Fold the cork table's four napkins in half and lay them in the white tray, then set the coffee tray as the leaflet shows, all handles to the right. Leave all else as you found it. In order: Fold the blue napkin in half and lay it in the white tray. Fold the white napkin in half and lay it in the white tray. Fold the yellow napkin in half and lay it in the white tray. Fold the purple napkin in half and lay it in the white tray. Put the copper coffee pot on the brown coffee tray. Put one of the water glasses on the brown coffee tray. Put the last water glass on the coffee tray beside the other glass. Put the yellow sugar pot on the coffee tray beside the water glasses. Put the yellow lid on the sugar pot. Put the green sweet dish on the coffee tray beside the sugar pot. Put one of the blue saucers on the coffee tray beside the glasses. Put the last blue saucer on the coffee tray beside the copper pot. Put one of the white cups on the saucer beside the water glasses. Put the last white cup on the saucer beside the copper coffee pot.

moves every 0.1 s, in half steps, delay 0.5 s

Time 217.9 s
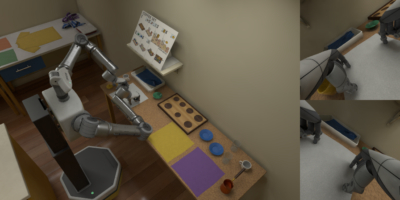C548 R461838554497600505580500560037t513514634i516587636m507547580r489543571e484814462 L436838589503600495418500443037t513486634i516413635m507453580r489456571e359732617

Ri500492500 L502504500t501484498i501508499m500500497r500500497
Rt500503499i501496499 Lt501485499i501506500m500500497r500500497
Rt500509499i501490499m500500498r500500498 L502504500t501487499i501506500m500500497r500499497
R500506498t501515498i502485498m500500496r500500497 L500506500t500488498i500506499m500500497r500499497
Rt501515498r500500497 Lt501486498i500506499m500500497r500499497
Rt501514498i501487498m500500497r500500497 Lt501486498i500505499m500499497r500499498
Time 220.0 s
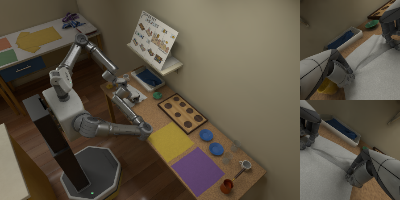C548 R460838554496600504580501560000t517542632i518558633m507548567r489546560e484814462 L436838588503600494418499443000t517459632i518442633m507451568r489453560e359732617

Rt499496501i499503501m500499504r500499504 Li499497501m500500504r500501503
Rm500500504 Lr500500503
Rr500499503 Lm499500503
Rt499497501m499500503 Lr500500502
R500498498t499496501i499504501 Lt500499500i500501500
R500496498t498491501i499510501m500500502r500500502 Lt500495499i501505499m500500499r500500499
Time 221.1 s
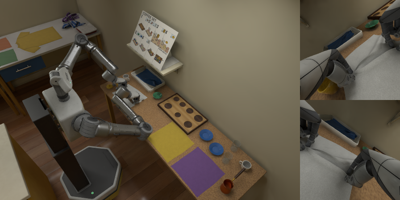C548 R460838554496600504580501560003t516536634i517563635m507547578r489544569e484814462 L436838588503600494418499443000t517461633i518441634m506453577r489456569e359732617

R509496504502500498500 Lt501490497i501509497m500500497r500499497
R509498502 Lt501490497m500500497
R509500502 Lt500489497m500499497r500499498
R507502503502500500500 Lt501489496i502510496
R502504500 Lt501488496m500499498
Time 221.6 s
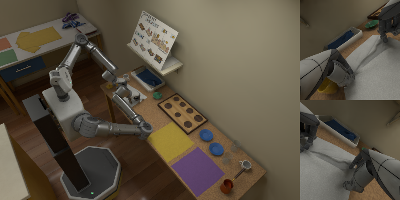C548 R461836554496600504580501560028t514520634i516582635m507547580r489544571e484813463 L435838588503600494418499443000t517459633i519443634m507453573r489455564e359732617

R500506498 Lt501488496
Lt501488496
Lt501488496
Lt501488496
Lt501488496
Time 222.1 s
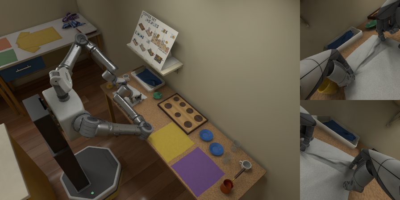C548 R464836556497600505580499560028t514520634i516582635m507547580r489544571e484812462 L435838588503600494418499443000t517459633i519443634m507452568r489454560e359732617

R500500498 Lt501488496
R500504498 Lt501488496
R500508498 Lt501488496
R498508498 Lt501488496
R498510498 Lt501488496
Lt501488496
Ri500499500 Lt501489496
R500508500 Lt501489496
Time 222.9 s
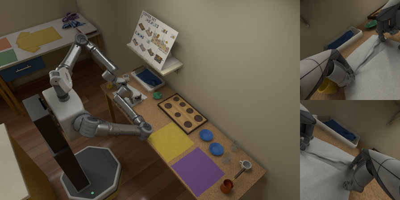C548 R464837556497600505580499560028t514520634i516582635m507547580r489544571e484813462 L435838588503600494418499443000t517459633i519443634m507451567r489454560e359732617

Lt501488496
Lt501488496
R498506498 Lt501488496
Lt501489496
Ri500499501 Lt501488496
R498508498 Lt501488496
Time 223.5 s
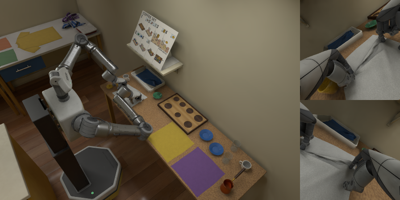C548 R464838556497600505580499560029t513519634i516582635m507547580r489544571e484813462 L435838588503600494418499443000t517459633i519443634m507451567r489454560e359732617

Lt501488496
Lt501488496
Rt500501501 Lt501489496
Rt500502501 Lt501488496
Lt501488496
Rt500501500i499500499 Lt501488496
R500496500 Lt501489496
R500490498i500500499 Lt501488496
R500484498 Lt501488496
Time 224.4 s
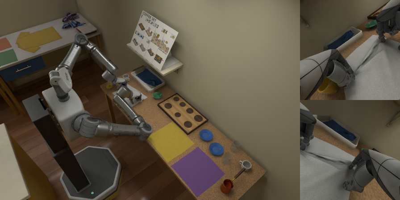C548 R464837556497600506580499560028t513519634i516581636m507547580r489544571e484813462 L435838588503600494418499443000t517459633i519443634m507451567r489454560e359732617

R500480500 Lt501488496i501510496
R505482505t500500499 Lt501488496
R510490508498500500500 Lt501488496
R512498510t500499500 Lt501488496
R510506508 Lt501488496
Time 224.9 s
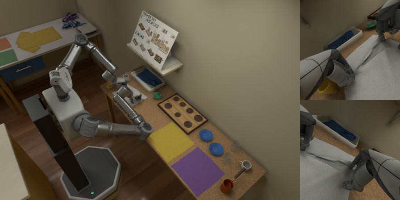C548 R464836556497600505580499560028t514520635i516581635m507547580r489544571e484813462 L435838588503600494418499443000t517459633i519443634m507451567r489454560e359732617

R507512505 Lt501488496
R502516502 Lt501488496
R500516500 Lt501488496
Lt501488496
Lt501488496
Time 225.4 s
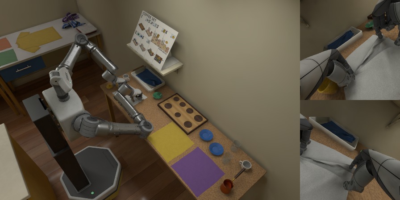C548 R466834558497600504580500560028t514520634i516581635m507547580r489544571e485811464 L435838588503600494418499443000t517459633i519443634m507451567r489454560e359732617

Ri500500501 Lt501488496
Lt501488496
R500500498 Lt501488496
R500504498 Lt501488496
Lt501488496
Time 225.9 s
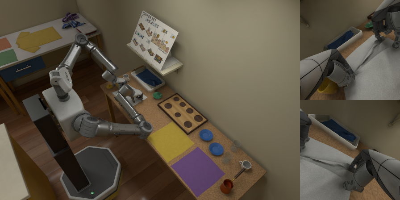C548 R467837559497600505580500560028t513520634i516581635m507547580r489544571e484812463 L435838588503600494418499443000t517459633i519443634m507451567r489454560e359732617

R500504498 Lt501488496
Lt501488496
R500506498 Lt501488496
Ri500500499 Lt501488496
Lt501488496
Rt500501500 Lt501488496
Lt501488496
Ri500500501 Lt501488496
R500506498 Lt501488496
Lt501488496
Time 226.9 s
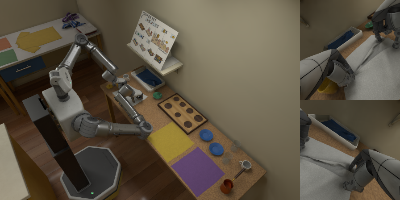C548 R467838559497600505580500560029t513519634i516581635m507547580r489544571e484812463 L435838588503600494418499443000t517459633i519443634m507451567r489454560e359732617

Rt500501499 Lt501488496
Lt501488496
Lt501488496
Ri500501500 Lt501488496
Rt500502501i500497500 Lt501488496
Rt501504501i500495500 Lt501488496
Lt501488496
Rt501505500i500494500 Lt501488496
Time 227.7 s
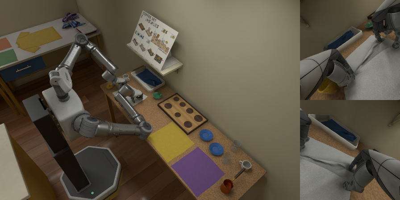C548 R467838559497600505580499560028t514520634i516581636m507547580r489544571e484812463 L435838588503600494418499443000t517459633i519443634m507451567r489454560e359732617

Rt501506500i500494500 Lt501488496
Ri500493500 Lt501488496
Rt500503499i500495499 Lt501488496
Rt501509498i501489497m500500499r500500499 Lt501488496
Rt501515497i502483496m500500496r500500497 Lt501488496
Rt501517497i502483496 Lt501488496
Rt501516497i501491498m500500497r500500497 Lt501488496
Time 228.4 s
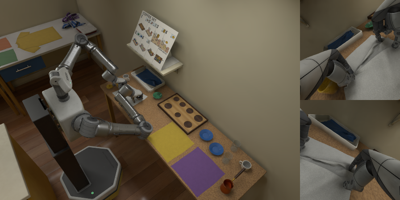C548 R467837559497600505580500560026t514521635i516579636m507547580r489544571e484812463 L435838588503600494418499443000t517459633i519443634m507451567r489454560e359732617

Rt501512497m500500497r500500497 Lt501488496
Rt500509498i500497500m500500497r500500497 Lt501488496
R500504498t500507499i500497500m500500497r500500497 Lt501488496
Rt499507499i500497500m500500497r500501497 Lt501488496
Rt500507499i501496499m500500497r500501497 Lt501488496
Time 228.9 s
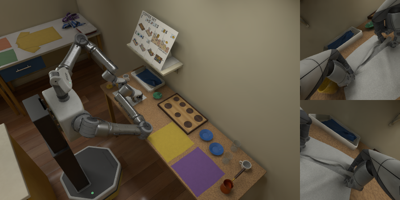C548 R466838558497600504580500560008t515530633i518561632m507547576r489544568e484813463 L435838588503600494418499443000t517459633i519443634m507451567r489454560e359732617

Rt500507498m500501497r500501497 Lt501488496
Rt500508498i500496499r500501498 Lt501488496
Rt500508498m500501498 Lt501488496
R502504500t500508498m500501499r500502499 Lt501488496
Rt500508498i500496499 Lt501488496
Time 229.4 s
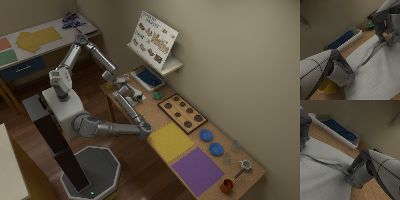C548 R466838558497600504580500560000t517538632i518557632m507547571r489544563e484813463 L435838588503600494418499443000t517459633i519443634m507451567r489454560e359732617

Rt500509498 Lt501488496
R502502500t500509498 L500498498t501488496
R502500500t501510498i501495499 L500496498t501488496
R500496500t501510497 L502492498t501488496
R500492498t501510497i501494498 L500488498t501489496
R500486498t501511497i501493498 L500486498t501489496
R497486496t501511497 L498486498t501489496
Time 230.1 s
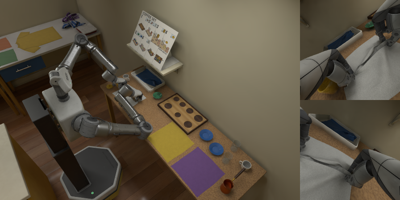C548 R466838558497600504580500560000t517539633i518555632m507549568r489547560e484813463 L435838588503600494418499443000t517459633i519443634m507451567r489454560e359732617

R497490496t501511497 L500490498t501488496
R500494498t501512496i501491496 L500494498t501488496
Rt501512496 Lt501489496
Rt501512496i502491497 Lt501489496
Rt501512496 Lt501489496
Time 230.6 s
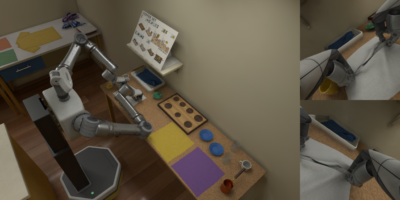C548 R467836559497600504580500560000t517540633i518555634m507549568r489547560e484812464 L436835588503600494418499443000t517459633i519443634m507451567r489454560e358731617

Rt501512496 Lt501488496
R500496498t501513496 Lt501488496
R500490498t501513496 L500490498t501489496
R497480496502498500500t501513496i501490496 L502480498502498498500t501489496
R497470494504496497500t501513496 L502468500503496495500t501489496
R497460494505494495500t501513496 L502462502505494495500t501488496
R497454496505494495500t501513496 L504456501505494493500t501489496
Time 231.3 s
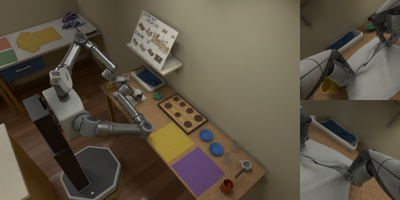C548 R467835559497600504580500560000t517540634i519555634m507549568r489547560e484812464 L436835589503600494418499443000t517459633i519443634m507451567r489454560e358730617

R497450496505494495500t501513496 L506452501505494493500t501489496
R500450498507494495500t501513496i501489496e515472501 L507450505505494493500t501489496
R502450500507494495500t501513496 L509450506507494493500t501489496
R505452503509496492500t501514495 L512454508508496490500t501489496e495480493
R507456505512500488500t501515495i502489495 L516458509511502486500t501489496e493484495
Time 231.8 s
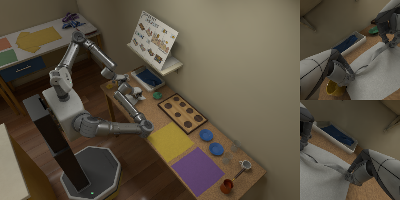C548 R466828558499600507578496562000t517541634i519555634m507549568r489547560e485809464 L436828589506600497420503440000t517459633i519443634m507451567r489454560e356727616

R509458506513504485500t501515495 L517462513513504483500t501489496
R510462510513506483500t501515495 L518462517513506483500t501489496
R513468514513506483500t501515495 L518466519515506483500t501489496
R515472515515506483500t501515495 L520472519515506483500t501489496
R518476517513504485500t501515495 L525476522513504483500t501489496
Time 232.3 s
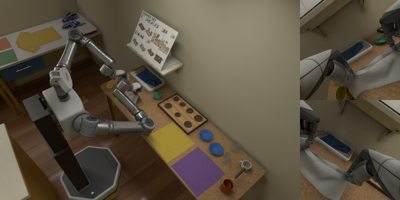C548 R468815559505599514575487565000t517540634i518555635m507549568r489547560e489803465 L440815592515599503423514437000t517459633i519443634m507451567r489454560e352721615

R522480520511504486500t501515495 L527478525511502484500t501489496
R527484525511502486500t501515495 L528484529509502486500t501489496
R528488529510500488500t501515495e504490501 L528492531508502488500t501489496
R528494527508500490500t501515495e502490502 L526494528508500490500t501489496
R525498524507500493500t501515495e500496502 L523496522507500493500t501489496
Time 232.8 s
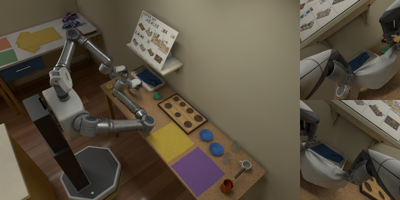C548 R472806563521594526574467558000t517540634i518555634m507549568r489547560e489799467 L446806597531594514424533445000t517459633i519443634m507451567r489454560e348720615

R518498517505500495500t501515495 L518498517505500493500t501489496
R510498510506500497500t501515495 L512498512t501489496
R505498505504500497500t501515495 Lt501489496
Rt501515495 L502498498502500498500t501489496
Rt501515495 Lt501489496
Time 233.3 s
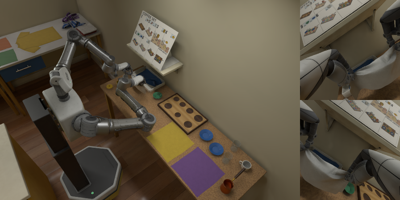C548 R480803571532589533571455554000t517540634i518555634m507549568r489547560e490797468 L454803606541589521427545448000t517459633i519443634m507451567r489454560e348723616

Rt501515495 Lt501489496
Rt501515495 Lt501489496
Rt501515495 Lt501489496
Rt501515495 Lt501489496
Rt501515495 Lt501489496
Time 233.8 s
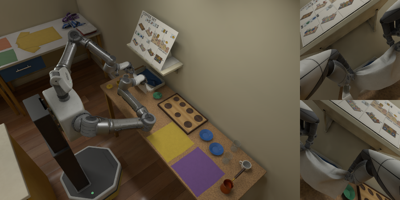C548 R482803574534587535570452553000t517540634i518555634m507549568r489547560e490797469 L457803608544587522429548449000t517459633i519443634m507451567r489454560e349725617

Rt501515495 Lt501489496
Rt501515495 Lt501489496
Rt501515495 Lt501489496
Rt501515495 Lt501489496
Rt501515495 Lt501489496
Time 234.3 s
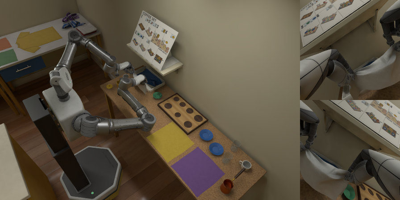C548 R482803574534587535570452553000t517540634i518555634m507549568r489547560e490797469 L457803608544587522429549449000t517459633i519443634m507451567r489454560e349725617

Rt501515495 Lt501489496
Rt501515495 Lt501489496
Rt501515495 Lt501489496
Rt501514495 Lt501489496
Rt501514495 Lt501489496
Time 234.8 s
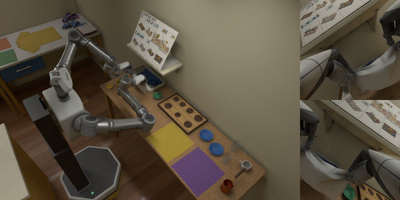C548 R482803574534587535570452553000t517540634i518555634m507549568r489547560e490797469 L457803608544587522429549449000t517459633i519443634m507451567r489454560e349725617

Rt501514495 Lt501489496
Rt501515495 Lt501489496
Rt501515495 Lt501489496
Rt501515495 Lt501489496
Rt501515495 Lt501489496
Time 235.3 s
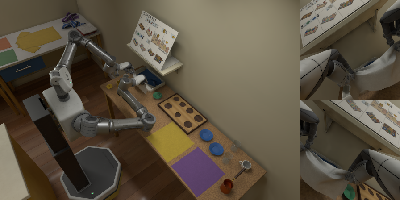C548 R482803574534587535570452553000t517540634i518555634m507549568r489547560e490797469 L457803608544587522429549449000t517459633i519443634m507451567r489454560e349725617

Rt501515495 Lt501489496
Rt501515495 Lt501489496
Rt501515495 Lt501489496
Rt501515495 Lt501489496
Rt501515495 Lt501489496
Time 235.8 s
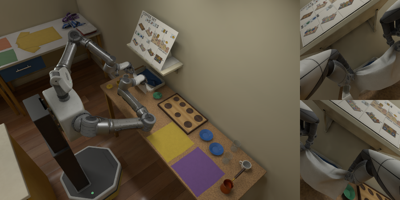C548 R482803574534587535570452553000t517540634i518555634m507549568r489547560e490797469 L457803608544587522429549449000t517459633i519443634m507451567r489454560e349725617

Rt501514495 Lt501489496
Rt501514495 Lt501489496
Rt501514495 Lt501489496
Rt501514495 Lt501489496
Rt501514495 Lt501489496
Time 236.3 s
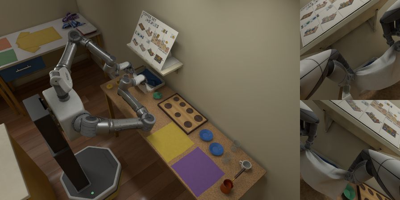C548 R482803574534587535570452553000t517541634i518555634m507549568r489547560e490797469 L457803608544587522429549449000t517459633i519443634m507451567r489454560e349725617

Rt501514495 Lt501489496
Rt501514495 Lt501489496
Rt501514495 Lt501489496
Rt501514495 Lt501489496
Rt501514495 Lt501489496
Rt501514495 Lt501489496
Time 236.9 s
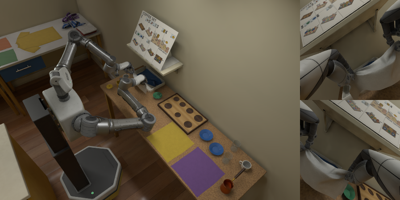C548 R482803574534587535570452553000t517541634i518555634m507549568r489547560e490797469 L457803608544587522429549449000t517459633i519443634m507451567r489454560e349725617

Rt501514495 Lt501489496
Rt501514495 Lt501489496
Rt501514495 Lt501489496
Rt501514495 Lt501489496
Rt501514495 Lt501489496
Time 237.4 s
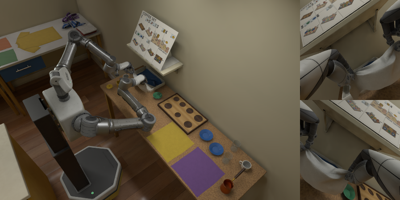C548 R482803574534587535570452553000t517541634i518555634m507549568r489547560e490797469 L457803608544587522429549449000t517459633i519443634m507451567r489454560e349725617

Rt501514495 Lt501489496
Rt501514495 Lt501489496
Rt501514495 Lt501489496
Rt501514495 Lt501489496
Rt501514495 Lt501489496
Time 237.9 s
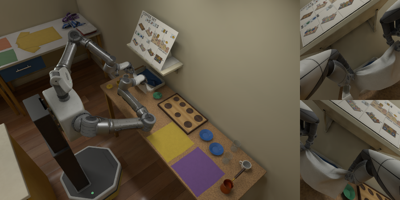C548 R482803574534587535570452553000t517541634i518555634m507549568r489547560e490797469 L457803608544587522429549449000t517459633i519443634m507451567r489454560e349725617

Rt501514495 Lt501489496
R502496500t501514495 L500496502t501489496
R505494505502500500500t501514495 L503494507t501489496
R509492513502500498500t501514495 L509492513502500498500t501489496
R513490516504500497500t501514495 L511492516t501489496e508500498
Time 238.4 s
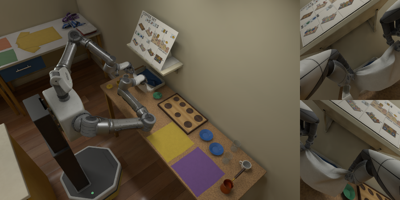C548 R482803574534587535570452553000t517541634i518556634m507549568r489547560e490797469 L457803608544587522429549449000t517459633i519443634m507451567r489454560e349725617

R514490520504498497500t501514495 L512490522504500497500t501489496e509494496
R515490524503498495500t501514495 L513488526504498497500t501489496e506500499
R511492526t501514495 L511490526t501489496
R508494529t501514495 L508494531502500498500t501489496
R504496532t501514495 L502496532t501489496
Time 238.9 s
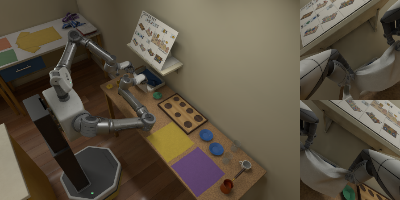C548 R484802576534587535569451553000t517541634i518556634m507549568r489547560e490796470 L458802610544587523429549449000t517459633i519443634m507451567r489454560e349725617

R500498533502500500500t501514495e491490526 L498498531t501489496
R500500531t501514495 L498500531t501489496
R499502529t501514495 L500500533t501489496
R501506528t501514495 L502506530t501489496
R503512524t501514495 L503512526500500500500t501489496
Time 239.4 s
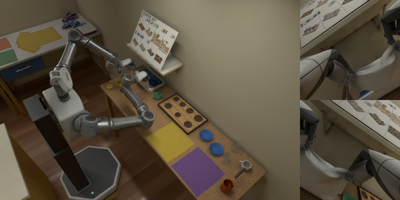C548 R487800583536586537568449553000t517541634i518555634m507549568r489547560e489794474 L461800618546586524430551450000t517459633i519443634m507451567r489454560e349725617

R506520519500500502500t501514495 L506518519t501489496
R511526512t501514495 L511524512498500502500t501489496
R514526508498500502500t501514495 L514524509t501489496
R516522509t501514495 L516522509t501489496
R519520513t501514495 L518522511500500502500t501489496
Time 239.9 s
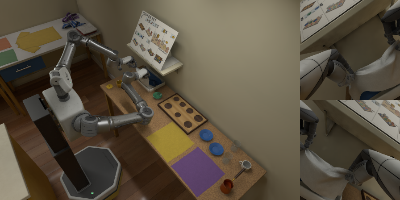C548 R488801592536586537568449552000t517541634i518556634m507549568r489547560e486793480 L462802627546586524430551450000t517459633i519443634m507451567r489454560e347727618

R519518515t501514495e497498507 L519518515t501489496
R521518514500500502500t501514495 L521516514498500500500t501489496
R523516514t501514495 L521518514t501489496
R521518512t501514495 L521518514500500502500t501489496e536512495
R521518512498498500500t501514495 L519518515500500502500t501489496e536512495
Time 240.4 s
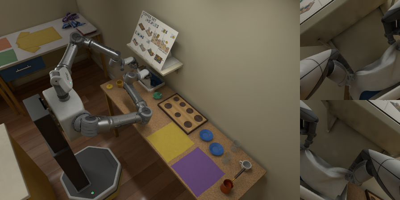C548 R491808597535587536569450553000t517541634i518556634m507549568r489547560e484795482 L465808632545586523430550450000t517459633i519443634m507451567r489454560e351731619

R521518512t501514495 L519518513t501489496
R519518513500500502500t501514495 L519520513t501489496
R517520513t501514495 L519520515500498500500t501489496
R519520515t501514495 L519520513t501489496
R521520512500500500500t501514495 L519518513500500500500t501489496
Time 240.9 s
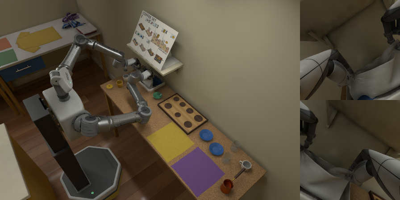C548 R497814602534587535569451553000t517541634i518556634m507549568r489547560e483795484 L471814637543587522429548449000t517459633i519443634m507451567r489454560e357734618

R519520513t501514495 L521518512t501489496
R519518513t501514495 L519520515500500502500t501489496
R521520512500500502500t501514495 L519520513t501489496
R521520512t501514495 L519518513t501489496
R519518513500500500500t501514495 L521518512500500500500t501489496
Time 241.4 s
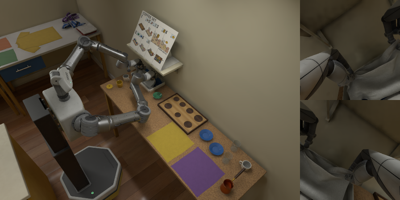C548 R502820606533588535570453554000t517541634i518556634m507549568r489547560e481796486 L476820641542588522429547448000t517459633i519443634m507451567r489454560e364739618

R516516511500500500500t501514495 L519518513t501489496
R514514509t501514495e489496518 L516514509500500500500t501489496
R512510508t501514495 L512510508t501489496
R509506504500500500500t501514495 L507506505500500500500t501489496
R506504499t501514495 L502504502t501489496
